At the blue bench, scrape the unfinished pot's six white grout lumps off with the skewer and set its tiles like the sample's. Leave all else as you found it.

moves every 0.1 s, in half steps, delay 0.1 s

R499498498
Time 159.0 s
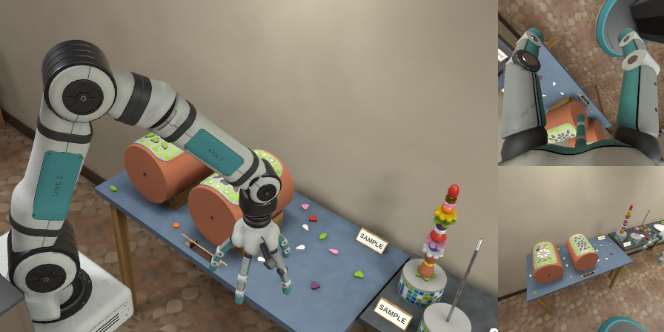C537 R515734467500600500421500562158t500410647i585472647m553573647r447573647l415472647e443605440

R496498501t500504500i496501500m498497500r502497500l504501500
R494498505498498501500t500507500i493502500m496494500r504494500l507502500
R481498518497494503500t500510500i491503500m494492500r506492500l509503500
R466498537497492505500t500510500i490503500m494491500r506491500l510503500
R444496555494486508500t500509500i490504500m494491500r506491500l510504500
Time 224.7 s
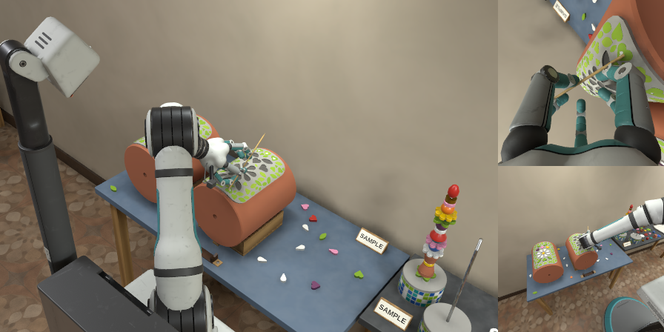C537 R508752581574561529456511589049t500483642i538500645m523533646r477533646l462501644e472654480

R497496505
R493494514
R493494514
R500498500
R505502488
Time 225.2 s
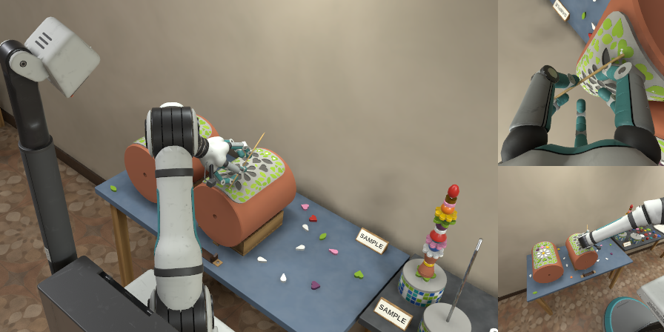C537 R507752582574561529456511589049t500483642i538499645m523533646r477533646l462502644e472655481

R511504483
R513506481
R506502492
R497496505
R492494512
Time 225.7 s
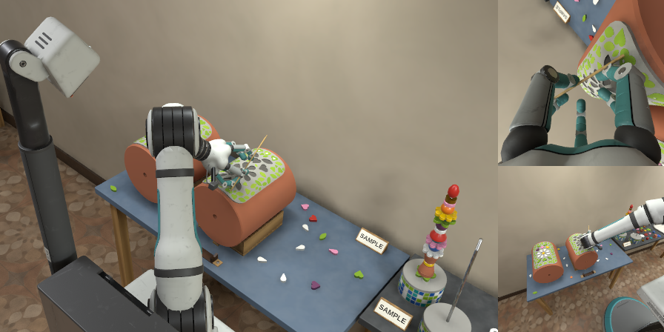C537 R509752580574561529456511589049t500483642i538499645m523533646r477533646l462501644e472654480

R492492515
R496490508
R503484500
R509480498
R513482500
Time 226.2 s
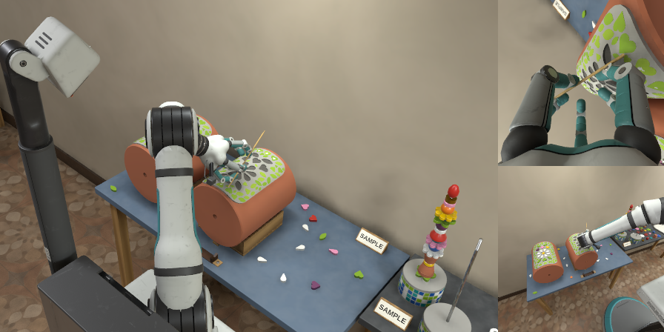C537 R507751583574560529456511589049t500483642i538499645m523533646r477533646l462501644e472655481

R511486501
R507490499
R503494497
hold
hold
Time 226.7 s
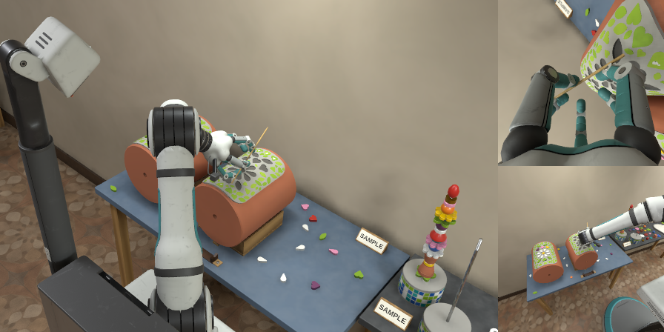C537 R510748584574560529456511589049t500483642i538499645m523533646r477533646l462501644e473654480

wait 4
R476504509
R456512519
R453516519
R468512509
R489504493
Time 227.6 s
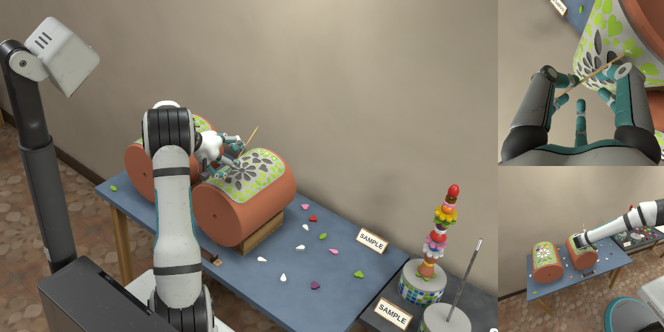C537 R502751588574560529456511589049t500483642i538499645m523533646r477533646l462501644e470657484

R503500485
R510500481
R512500480
R508500485
hold
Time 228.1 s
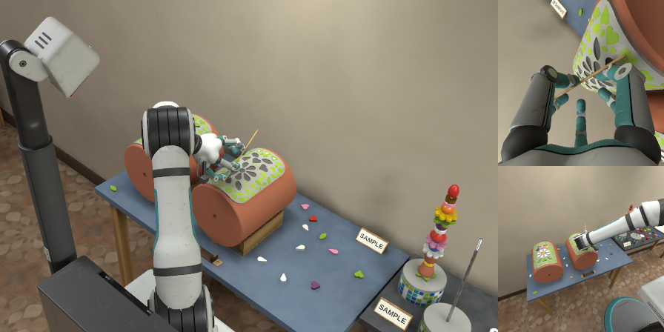C537 R503751584574561529456511589049t500483641i538500645m523533646r477533646l462501644e470656482

hold
R497500503
R491498508
R487498513
R489500512
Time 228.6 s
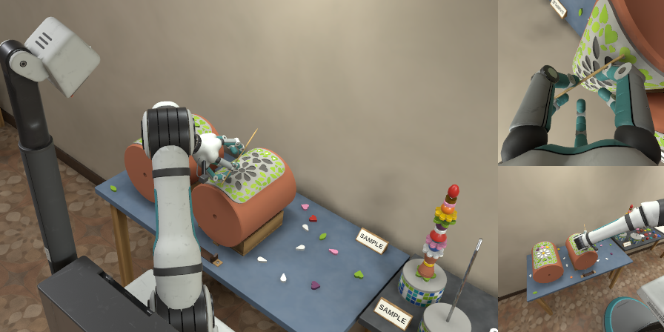C537 R501751586574561529456511589049t500483641i538499645m523533646r477533646l462501644e470657483

R498500501
R507498489
R513498481
R513500481
R505500493
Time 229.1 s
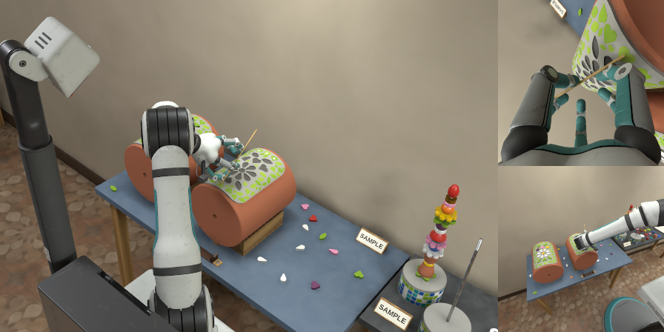C537 R502751585574561529456511589049t500483641i538500645m523533646r477533646l462501644e469657483

R495498507
R490500513
R490500513
R498498501
R507498489
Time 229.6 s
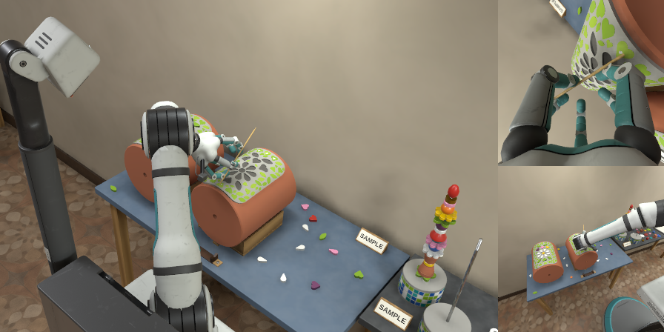C537 R501751587574561529456511589049t500483641i538499645m523533646r477533646l462502644e469658484

R513498481
R513500481
R505498493
R495498507
R490498516
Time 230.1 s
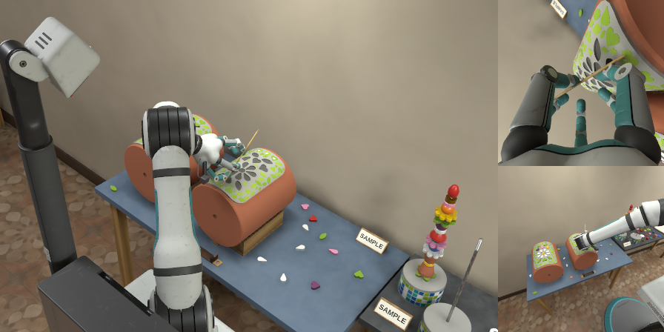C537 R502751585574561529456511589049t500483641i538500645m523533646r477533646l462502644e470656482

R490498513
R498498501
R508498488
R513498481
R513500481
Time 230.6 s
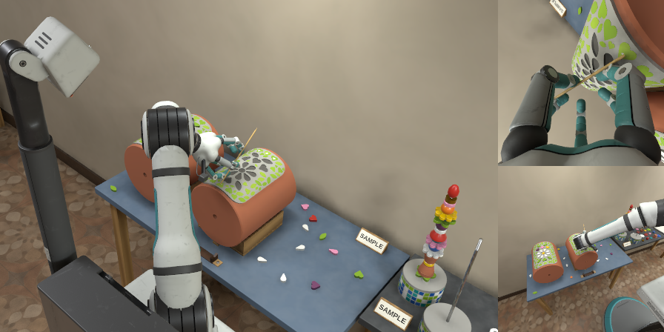C537 R502751586574561529456511589049t500483641i538500645m523533646r477533646l462501644e469657483

R503498495
R495498507
R490498513
R489498515
R487494513
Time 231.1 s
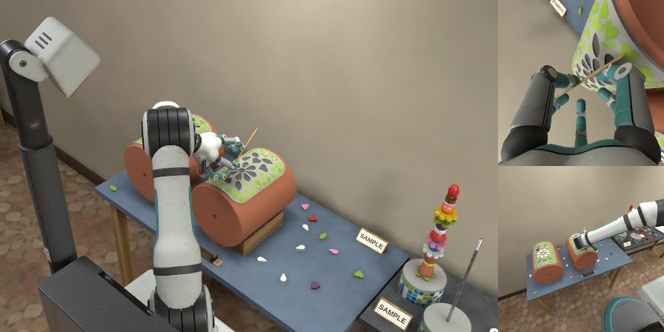C537 R502751587574561529456511589049t500483641i538500645m523533646r477533646l462502644e470657484

R488490510
R485488510
R482492513
R480500514
R482510513
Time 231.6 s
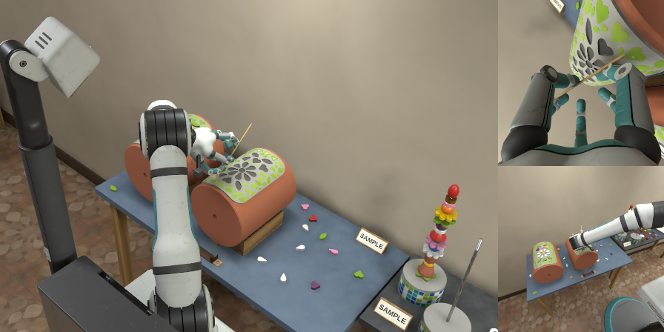C537 R497750591574560529456511589049t500483641i538500645m523533646r477533646l462502644e468659486

R486514509
R493512504
R501502494
R508496485
R512494480
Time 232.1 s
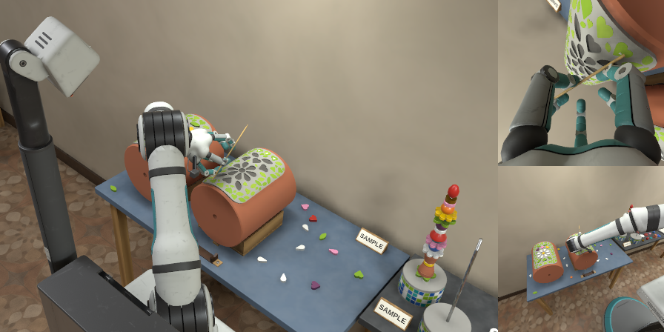C537 R495752592574560529456511589049t500483641i538500645m523533646r477533646l462502644e466662488

R512494480
hold
hold
hold
R499500506
